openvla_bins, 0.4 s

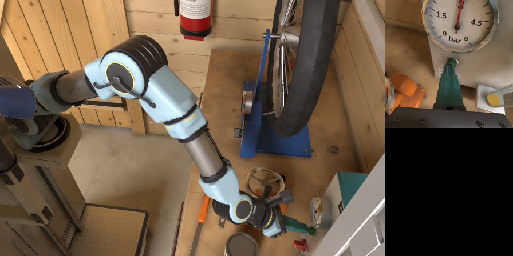R 283 258 825, 80 37 48, 6 74 -67, 0. Camera 1715, -1 -67 -74

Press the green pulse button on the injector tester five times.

137 129 128 128 128 128 0
